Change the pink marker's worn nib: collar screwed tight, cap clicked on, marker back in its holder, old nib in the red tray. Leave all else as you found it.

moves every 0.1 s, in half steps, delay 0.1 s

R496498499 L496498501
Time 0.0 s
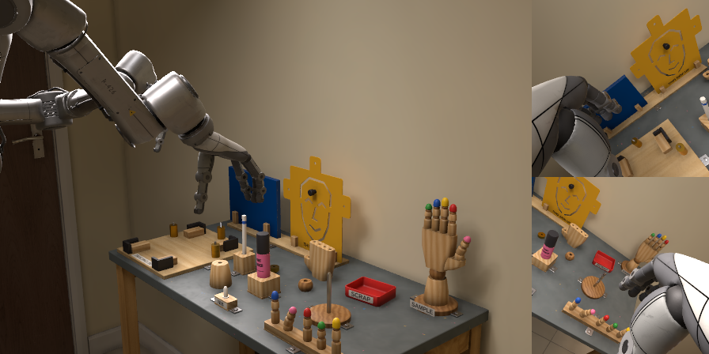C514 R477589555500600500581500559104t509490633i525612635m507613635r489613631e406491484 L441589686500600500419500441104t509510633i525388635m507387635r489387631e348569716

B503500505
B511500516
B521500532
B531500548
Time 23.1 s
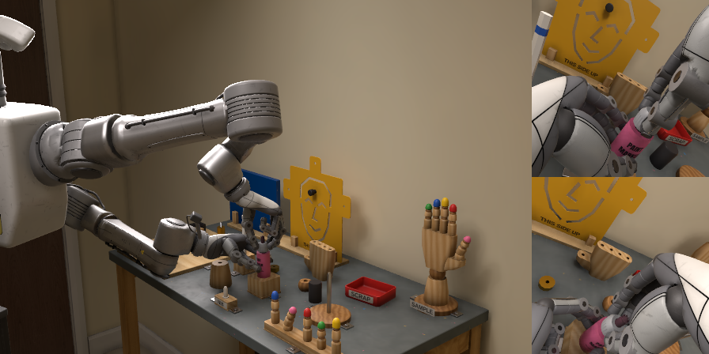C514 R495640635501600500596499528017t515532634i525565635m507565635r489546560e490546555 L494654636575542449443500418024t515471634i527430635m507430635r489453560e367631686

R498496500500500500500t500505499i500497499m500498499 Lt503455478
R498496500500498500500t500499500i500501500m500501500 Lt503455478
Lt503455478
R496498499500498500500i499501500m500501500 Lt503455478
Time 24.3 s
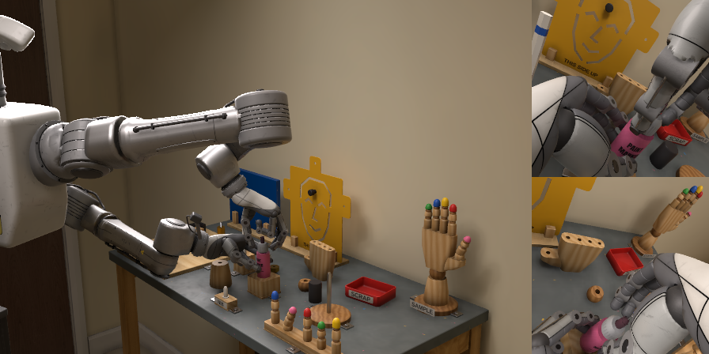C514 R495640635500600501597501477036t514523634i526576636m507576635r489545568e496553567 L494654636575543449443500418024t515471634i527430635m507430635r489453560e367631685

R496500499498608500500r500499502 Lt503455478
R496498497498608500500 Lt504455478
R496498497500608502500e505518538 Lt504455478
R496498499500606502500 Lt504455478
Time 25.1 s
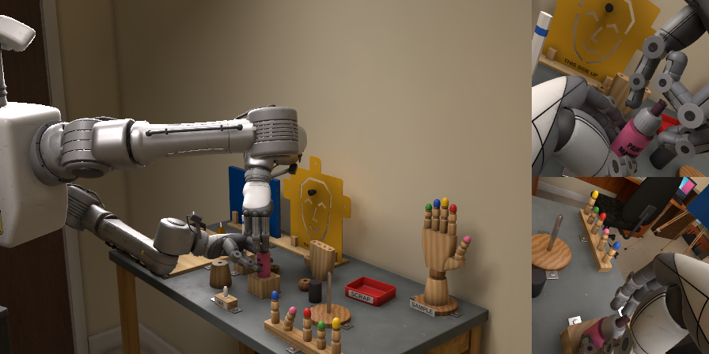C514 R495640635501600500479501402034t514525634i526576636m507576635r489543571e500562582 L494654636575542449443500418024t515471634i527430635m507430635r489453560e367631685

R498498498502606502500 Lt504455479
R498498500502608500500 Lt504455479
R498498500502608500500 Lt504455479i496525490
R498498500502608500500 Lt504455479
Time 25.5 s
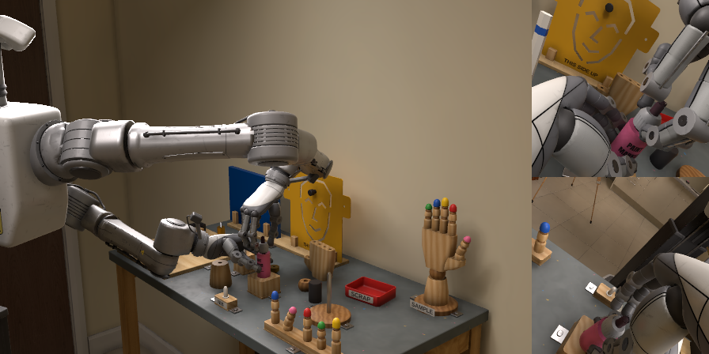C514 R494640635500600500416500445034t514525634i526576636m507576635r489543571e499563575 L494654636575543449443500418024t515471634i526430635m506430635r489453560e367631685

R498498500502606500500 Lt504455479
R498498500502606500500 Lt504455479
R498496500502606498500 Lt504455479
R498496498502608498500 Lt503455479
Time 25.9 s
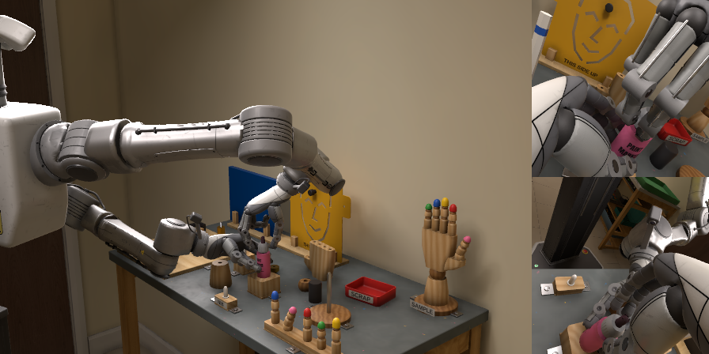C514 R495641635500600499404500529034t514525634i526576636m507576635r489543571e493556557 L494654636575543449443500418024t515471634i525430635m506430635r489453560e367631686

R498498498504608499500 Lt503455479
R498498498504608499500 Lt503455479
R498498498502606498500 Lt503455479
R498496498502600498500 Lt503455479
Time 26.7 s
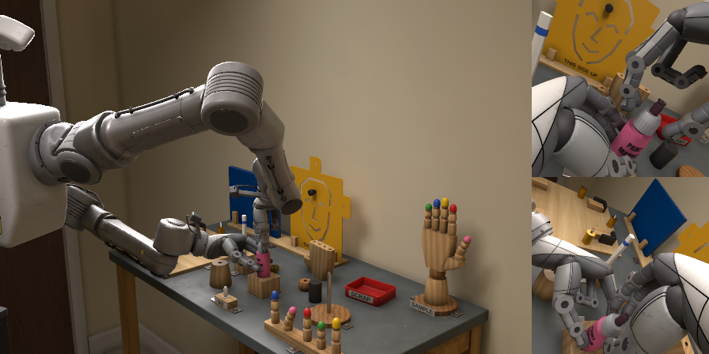C514 R495640635500600500496500600034t514525634i526576636m507576635r489543571e482538543 L494654636575542449443500418024t515471634i525430635m506430635r489453560e367631685

R496498501500532500500 Lt503455479
R496498499500532500500e503486515 Lt503455479
R503494496500528500500e500474522 Lt503455479
R505492495500522498500 Lt503455479
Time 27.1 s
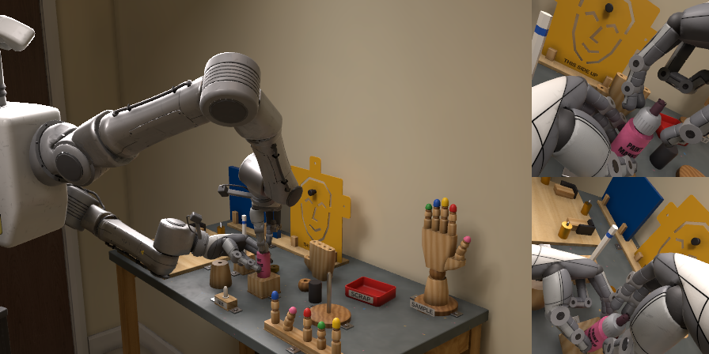C514 R495640635500600500520500598034t514525634i526576636m507576635r489543571e481534545 L494654636575542449443500418024t515471634i525430635m506430635r489453560e367631685

R494500501500514500500 Lt503455479
R489500506500512502500 Lt503455479
R493500503500512502500 Lt503455479
R496500501500512500500 Lt503455479
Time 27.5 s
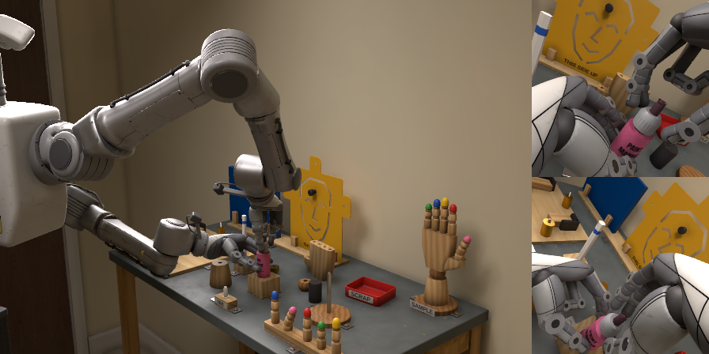C514 R495640635500600500534500594034t514525634i526576636m507576635r489543571e480522558 L494654636575542449443500418024t515471634i525430635m506430635r489453560e367631685

R496500499500514500500 Lt502455479
R496498499500514500500 Lt502455479
R496498499500512500500 Lt502455479
R496498497500512500500 Lt502455479
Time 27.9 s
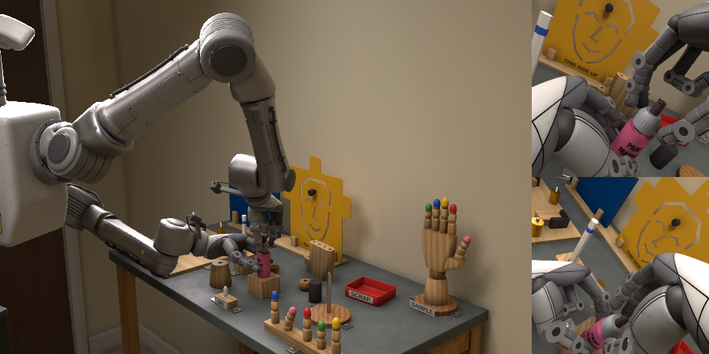C514 R495640635500600500541500591034t514525634i526576636m507576635r489543571e479517566 L494654636575542449443500418024t515471634i525430635m506430635r489453560e367631685

R498498498500514498500 Lt502455479
R496498497500514498500 Lt502455479
R496498499500512500500 Lt502455479
R498496500502512500500 Lt502455479
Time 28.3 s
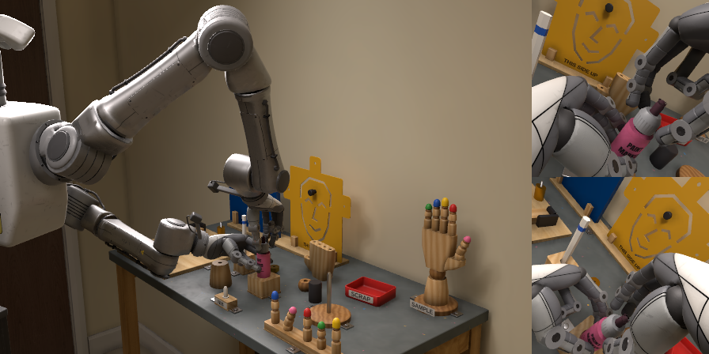C514 R495641635500600500550500587034t514525634i526576636m507576635r489543571e477513574 L494654636575542449443500418024t515471634i525430635m506430635r489453560e367631685

R498498498500514500500 Lt502455479
R496498497500514500500 Lt502455479
R496498499500522498500e496494530 Lt502455479
R496498499500540498500e494492542 Lt502455479
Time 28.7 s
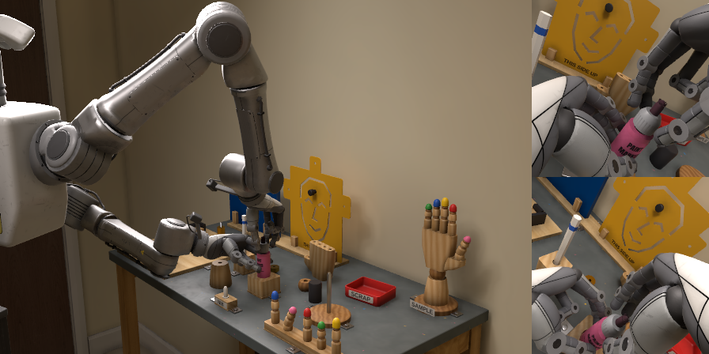C514 R495640635500600500558500581034t514525634i526576636m507576635r489543571e476511579 L494654636575543449443500418024t515471634i525430635m506430635r489453560e367631685

R498498498500540500500 Lt502455479
R498498498500522500500e498498520 Lt502455479
R496498497500506498500 Lt502455479
Lt502455479
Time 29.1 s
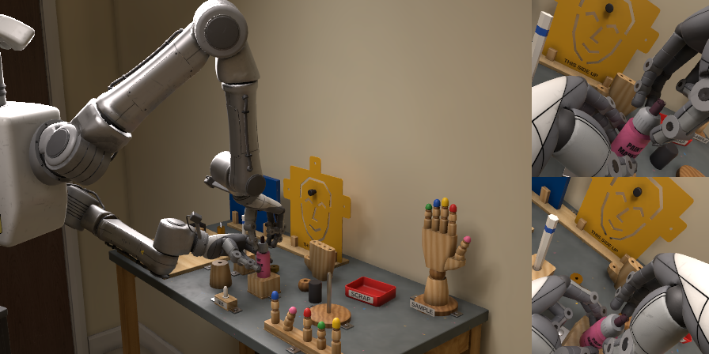C514 R495641635499600500575500566034t514525634i526576636m507576635r489543571e475510586 L494654636575542449443500418024t515471634i525430635m506430635r489453560e367631685

Lt501455479
Lt501455479
Lt501455479
R498496500 Lt501455479
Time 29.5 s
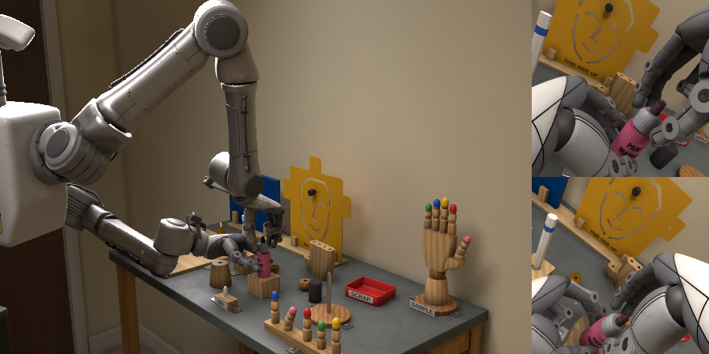C514 R495641635500600500575500566034t514525634i526576636m507576635r489543571e475510586 L494654636575543449443500418024t515471634i525430635m506430635r489453560e367631685

R498496502 Lt501455479
Lt501455479
Lt501455479
Lt501455479
Lt501455479
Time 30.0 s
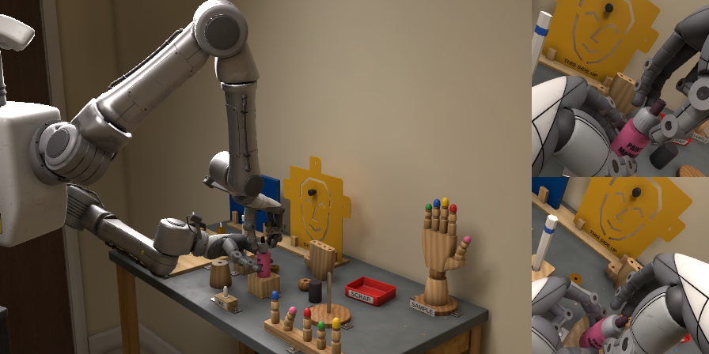C514 R495640635500600500575500566034t514525634i526576636m507576635r489543571e475510586 L494654636575542449443500418024t515471634i525430635m506430635r489453560e367631685

Rt500501500i500498500m500499500 Lt501455479
Rt501505500i500494500m500495500e506506489 Lt501455479
R496498499 Lt501455479
R496498499500498500500t501504500i500494500m500495500e510510481 Lt501455479
Rt501504500i500494500m500495500e510512478 Lt501456479
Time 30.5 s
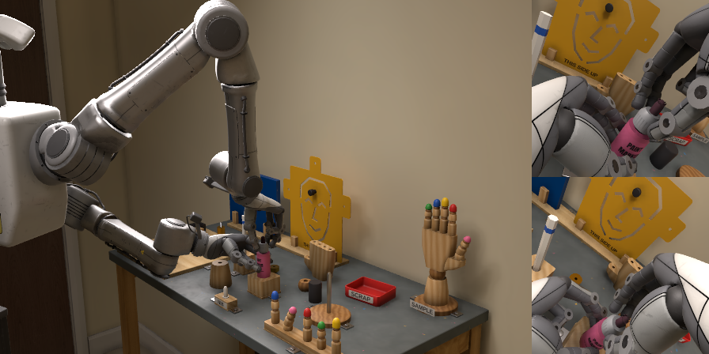C514 R495640635500600500575500566025t515529634i526570636m507571635r489543571e475510585 L494654636575542449443500418024t515471634i525430635m506430635r489453560e367631685

R496498499500496500500t500499500i500494500m500495500 Lt501456479
Ri500494500m500495500e508510481 Lt501456479
R496498497500498500500t500502500i500498500m500500499 Lt501455479
R496498497500494500500t501513497i499496498m500498498r500500499e509514471 Lt500455479i497524490
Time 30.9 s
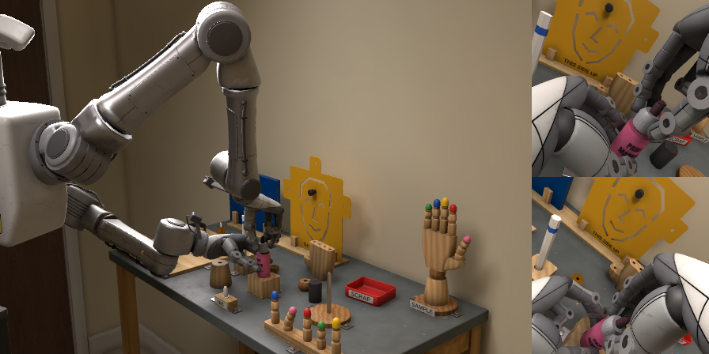C514 R495640635500600500574500568021t515528634i526565636m507566635r489543571e476511581 L494654636575542449443500418024t515471634i525430635m506430635r489453560e367631685

R496498497500474500500t502522494i498492497m500494497r500500497e518532428 Lt500455479
R498498498500454500500t503525492i497487495m499489496e520552392 Lt500455479
R498498498500452500500t502522492r500500497 Lt500455479
R498496500502460500500t502522493i498486495m499489496r500500497 Lt500456479
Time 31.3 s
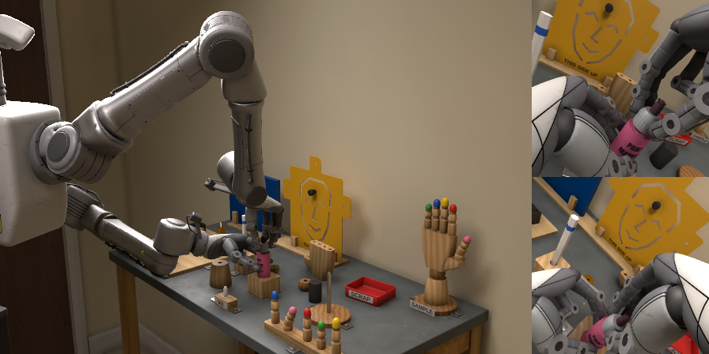C514 R495641635500600500557500582017t516533634i526566636m506567635r489543568e479517568 L494654636575543449443500418024t515471634i525430635m506430635r489453560e367631685

R496496501500464500500t502523492r500500497 Lt500456479
R496496501500466500500t502523492r500501497 Lt500456479
R498496500500468500500t502523492r500501497 Lt500455479
R498496498500468500500t502523492r500501497 Lt500455479
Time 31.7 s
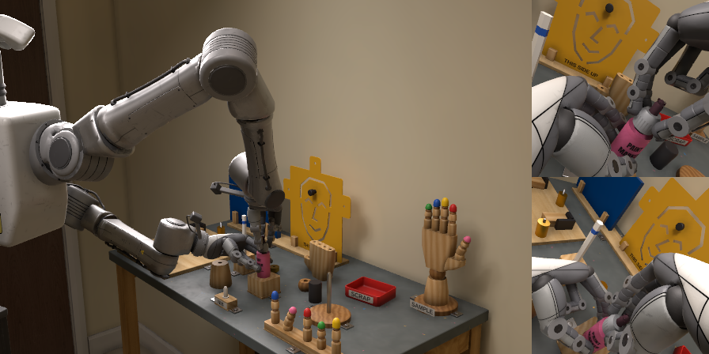C514 R495640635500600500534500594016t516533634i527565636m506566635r489544565e480525555 L494654636575542449443500418024t515471634i525430635m506430635r489453560e367631685

R498496498500466500500t502523492r500501497 Lt500456479
R496498499500466500500t502523492 Lt500456479
R496496501500468500500t502523492r500501498 Lt500456479
R496496501500468500500t501523492r500501499 Lt500456479
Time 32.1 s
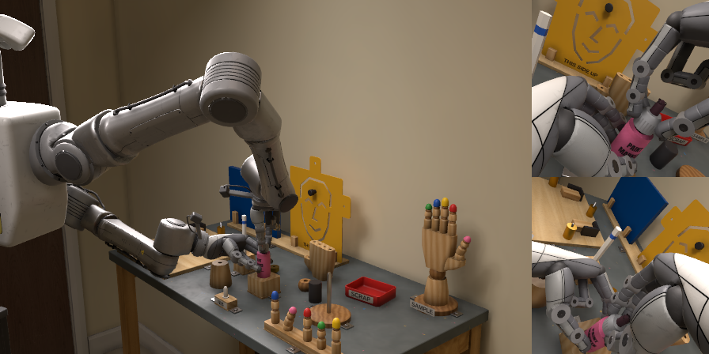C514 R495641635500600500510500600016t516533634i527565636m506566635r489545561e481535545 L494654636575543449443500418024t515471634i525430635m506430635r489453560e367631685

R498496500500468500500t501523492r500501499 Lt500455479
R498496500500468500500t501523492 Lt500456479
R498496500500468500500t501523492 Lt499456479
R498496500500452500500t501523492 Lt499456479
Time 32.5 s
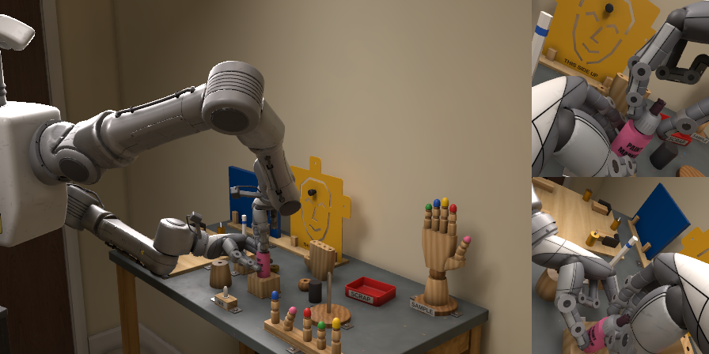C514 R494640635500600500486500599016t516533634i527565636m506566635r489546560e482538544 L494654636575542449443500418024t515471634i525430635m506430635r489453560e367631685

R496496499500422500500t501523492 Lt499456479
R496496499500398500500t501523492 Lt499456479
R498498500500388500500t501523492 Lt499456479
R498496500498388500500t501523492 Lt499455479
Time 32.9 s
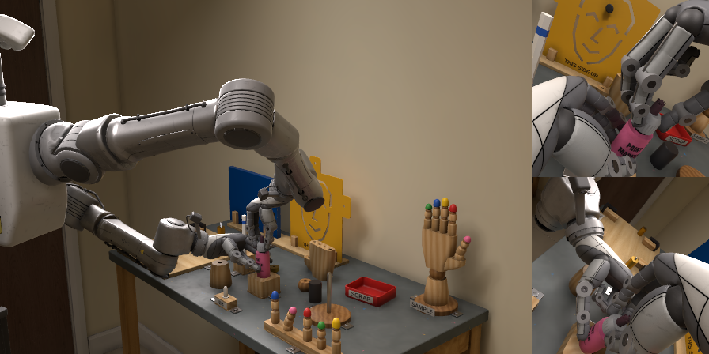C514 R494640635500600501433499574016t516533634i527565636m506566635r489546560e487546547 L494654636575542449443500418024t515471634i525430635m506430635r489453560e367631685

R496496499498388498500t501523492 Lt499455479
R496496499498386498500t501523492 Lt499455479
R496496497496386499500t501523492 Lt499455479
R498496500496386499500t501523492 Lt499455479
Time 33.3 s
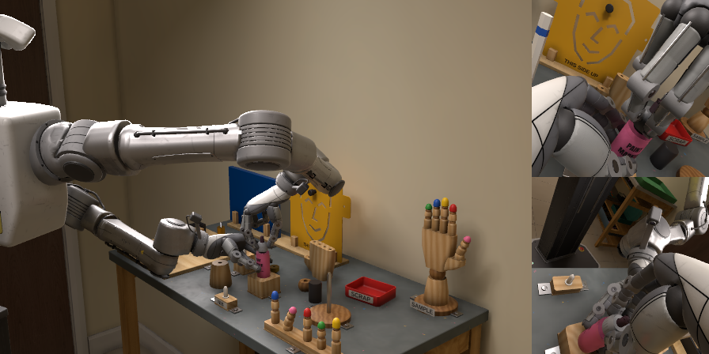C514 R494640635500600502400500491016t516533634i527565635m506566635r489546560e497564564 L494654636575542449443500418024t515471634i525430635m506430635r489453560e367631685

R498496500496388497500t501523492i497487495e519528581 Lt499455479
R498496500498388498500t501523492 Lt499455479
R496496499498386498500t501523492 Lt499455479
R496496499498386498500t501523492e507494552 Lt499455479
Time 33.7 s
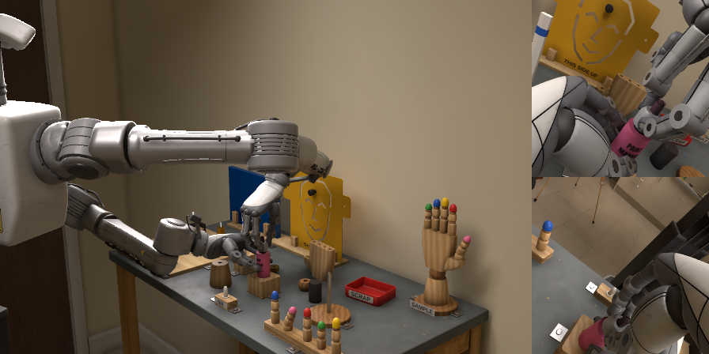C514 R494640635499600501431500428016t516532634i526564635m506566635r489546560e499567575 L494654636575542449443500418024t515471634i525430635m506430635r489453560e367631685

R498496500499386496500t501523492e503468547 Lt499455479
R498496500499388496500t501523492 Lt498455479
R498496498498388498500t501523492e499472514 Lt498455479
R498496498500386498500t500523492 Lt498455479
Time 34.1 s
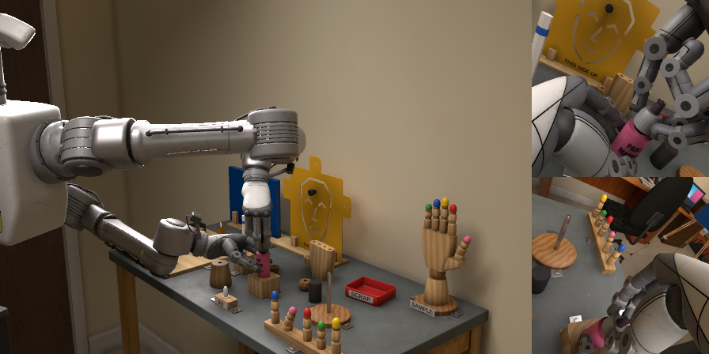C514 R494640635499600500506500400016t516532634i526564635m506566635r489546560e500563583 L494654636575542449443500418024t515471634i525430635m506430635r489453560e367631685

R498496500500386498500t500523492 Lt498455479
R498496500500386498500t500523492 Lt498455479
R498496502502386498500t500523492 Lt498455479
R496496499502386498500t500523492 Lt498455479
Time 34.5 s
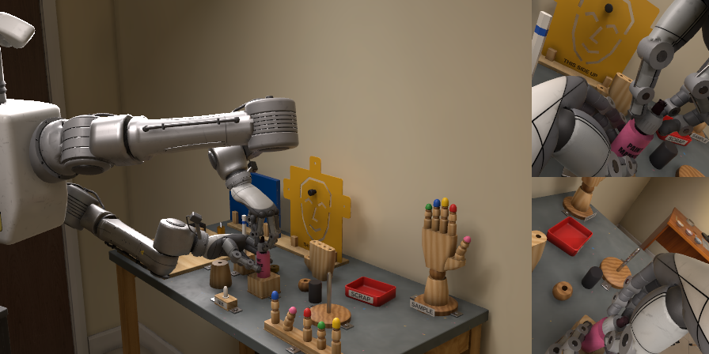C514 R495640635499600500584500445016t516532634i526564635m506566635r489546560e499555576 L494654636575542449443500418024t515471634i525430635m506430635r489453560e367630685

R496496499502386498500t500523492 Lt498455479
R496496499502396498500t500523492 Lt498455479
R496496499502416498500t500523492 Lt498455479
R496496499502440500500t500523492 Lt498455479
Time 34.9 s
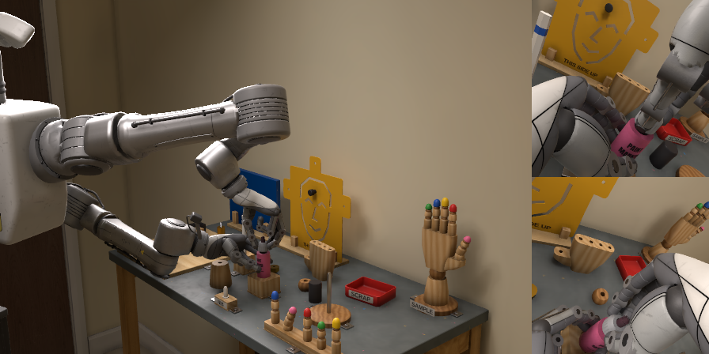C514 R495640635500600499599500515016t516532634i526564635m506566635r489546560e493547559 L494654636575543449443500418024t515471634i525430635m506430635r489453560e367630685

R496496501502470500500t500523492 Lt498455479m499521491
Rt500523492 Lt498455479
Rt500523492 Lt498455479
Rt500523492 Lt498455479
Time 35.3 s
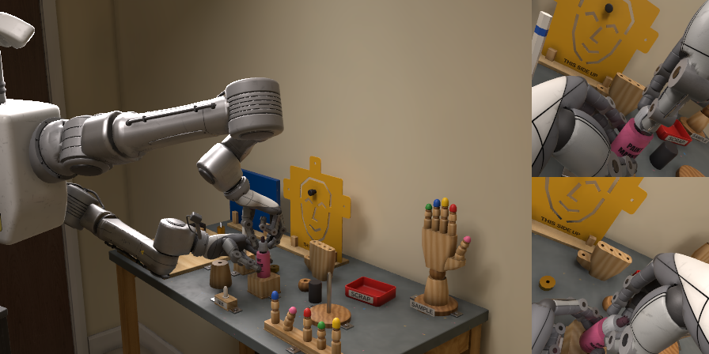C514 R495640635500600499596500528016t516532634i526565635m506566635r489546560e491545556 L494654636575542449443500418024t515471634i525430635m505431635r489453560e367630685

R496496497t500513497i498493498m500494498 Lt497455479
Rt500501500i500499500m500499500 Lt497455479
R498496500500498500500t500499500i500501500m500501500 Lt497455479
Lt497455479
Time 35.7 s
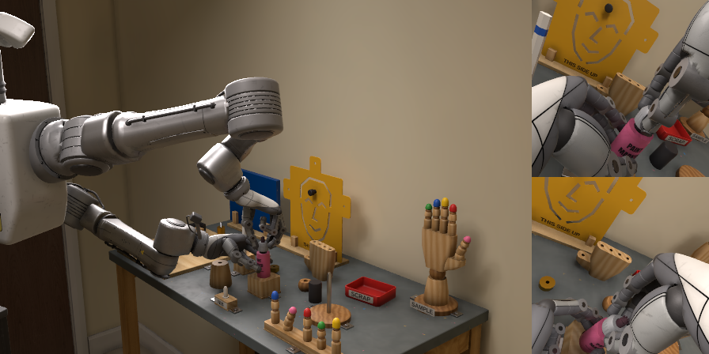C514 R495640635500600500596500528019t515531634i526566636m506567635r489546560e491545555 L494654636575542449443500418024t515471634i525430635m505431635r489453560e367630685

R496498499500498500500t500500499i500501499m500501499 Lt497455479
Rt500500499m500501500 Lt497455479
R498498498500508500500t499496500i500504500m500504500 Lt497455479
R498496498502532500500t499493500i500510500m500508500r500498505 Lt497455479
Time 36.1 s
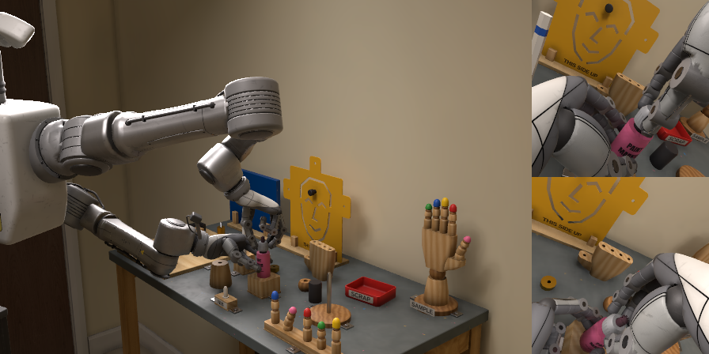C514 R495640635500600500596500529022t515530634i527568635m506569635r489546560e491545555 L494654636575542449443500418024t515471634i525430635m505430635r489453560e367630685

R498498500502560500500i499511500m501507500r500497507 Lt496455479
R498500502500586500500t500498500i499506500r500497507 Lt496456479
R498500502498602500500i499500500r500499506 Lt496456479
R496498499498608500500r500500504 Lt496455479
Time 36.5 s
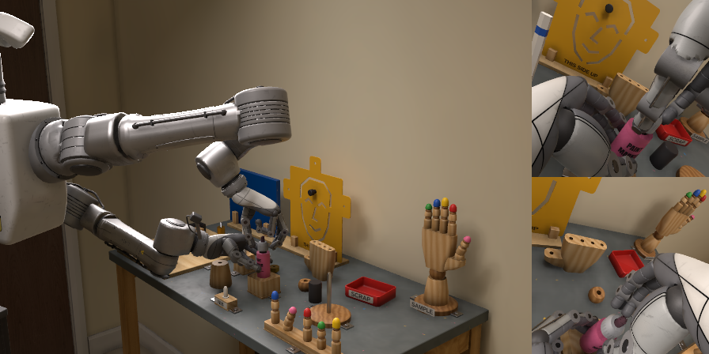C514 R495640635500600501598501481036t514524634i526578635m507576635r489543567e495550564 L494654636575542449443500418024t515471634i525430635m505430635r489453560e367630685

R494498499498608500500e520538577 Lt496455479
R494500497498610500500r500500502 Lt496455479
R496498499498610500500 Lt496455479
R496498499498608500500e505518538 Lt495456479
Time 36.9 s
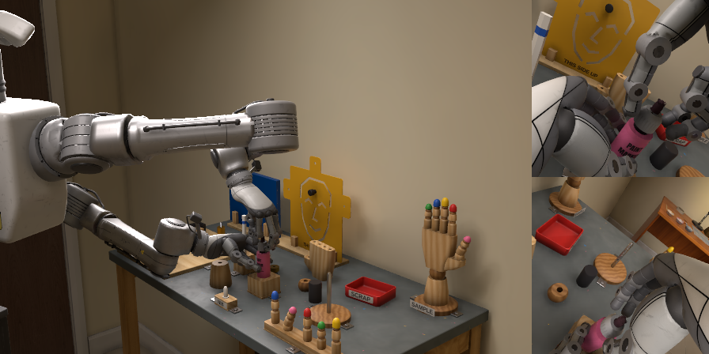C514 R495640635500600501547501412034t514525634i526576635m507576635r489543571e500560581 L494654636575542449443500418024t515471634i524430635m505430635r489453560e367630684

R496498499500608500500 Lt495456479
R496498499500608500500 Lt495456479
R496500497500606502500 Lt495455479
R498498498502608502500 Lt495455479
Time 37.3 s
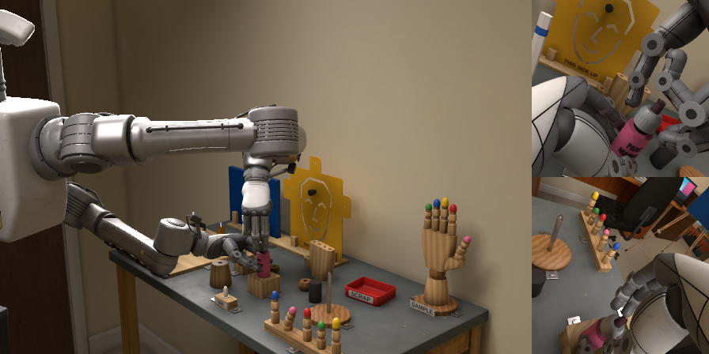C514 R494640635501600500480500402034t514525634i526576635m507576635r489543572e500562583 L494654636575542449443500418024t515471634i524430635m505430635r489453560e367630684

R498498500502608500500 Lt495456479
R498498500502608500500e494494458 Lt495456479
R496498499502608500500 Lt495456479
R498496500502608500500 Lt495455479
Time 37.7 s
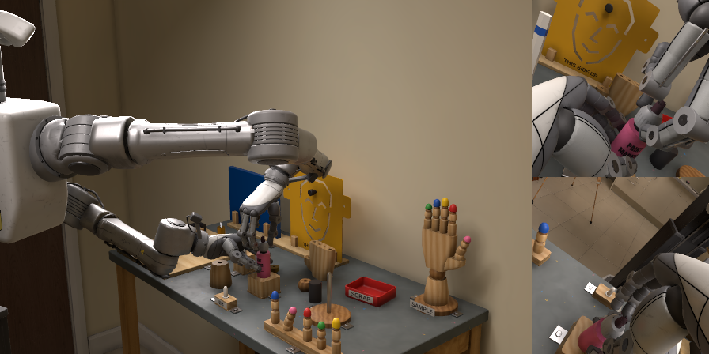C514 R494640635500600500417500445034t514525634i526576635m507576635r489543572e500563576 L494654636575542449443500418024t515471634i525430635m505430635r489453560e367630685

R498498500502608500500 Lt495455479
R498498500502608500500 Lt495455479
R498498500502608498500 Lt495456479
R498498498502608498500 Lt495456479
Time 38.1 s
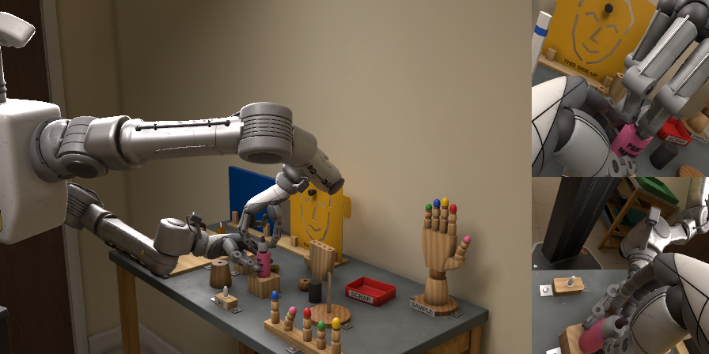C514 R494640635500600499404501530034t514525634i525576635m507576635r489543572e494556559 L494654636575542449443500418024t515471634i525430635m505430635r489453560e367630685

R498496498504608499500 Lt495455479
R498496498504608499500 Lt495455479
R498498498502608498500 Lt495455479
R498498500502608498500 Lt495456479
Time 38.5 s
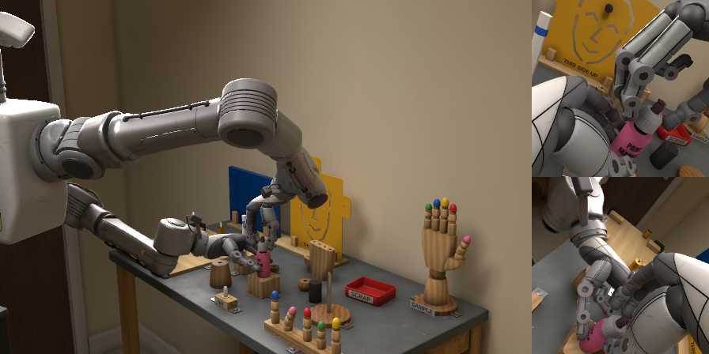C514 R494640635500600499445501583034t514525634i525576635m507576635r489543572e488546549 L494654636575542449443500418024t515471634i525430635m505430635r489453560e367630685

R498498500502598498500 Lt495456479
R496498499502574498500 Lt495455479
R496496499502552498500 Lt495455479
R498496502502530498500 Lt495455479
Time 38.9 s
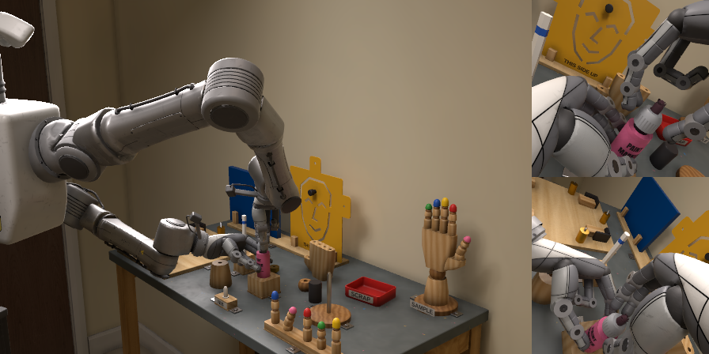C514 R495640635500600500509500600034t514525634i525576635m507576635r489543572e482536544 L494654636575542449443500418024t515471634i525430635m505430635r489453560e367630685

Lt495455479
Lt495455479
Lt495455479
Ri500499500m500499500 Lt495455479
Rt501504500i500495500m500496500 Lt495455479
R496498499500498500500m500495500 Lt495455479
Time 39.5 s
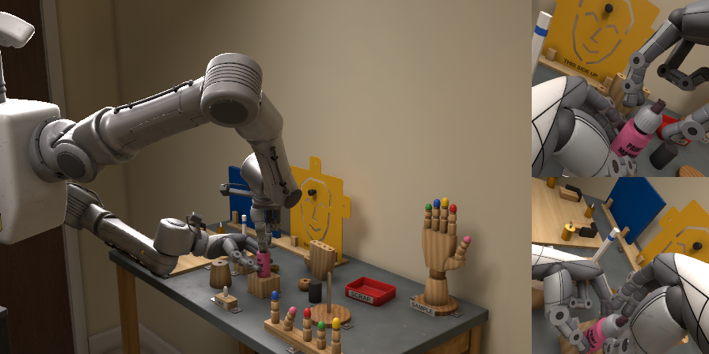C514 R495640635500600500514500599034t514525634i525575635m507576635r489543572e482535544 L494654636575542449443500418024t515471634i525430635m505430635r489453560e367630685

Ri500495500m500495500 Lt495455479
R496500501500498500500t500503500i500495500m500495500 Lt495455479
R496500501500498500500t500503500i500495500m500495500 Lt495455479
Ri500495500m500495500 Lt495455479
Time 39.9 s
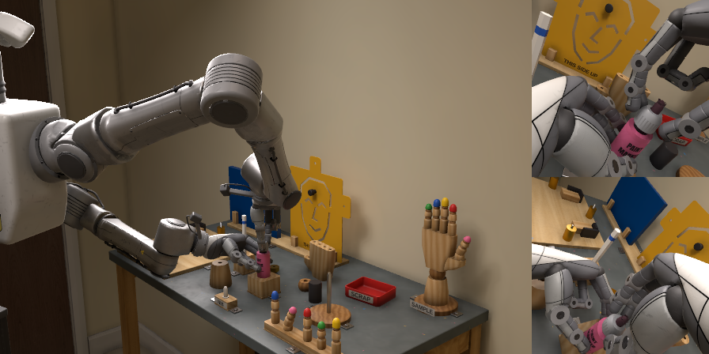C514 R495640635500600500512500599023t515530634i526568635m507569635r489543572e482536544 L494654636575542449443500418024t515471634i525430635m505430635r489453560e367630685

R496498499500498498500t500501500i500495500m500495500 Lt495455479
R496498499500494498500t500502499i500498499m500499499 Lt495455479
R498498500500478500500t501512497i499495498m500495498r500501498 Lt495455479i498524491
R498498500500462500500t502522494i498492497m499492496r500500497 Lt495455479
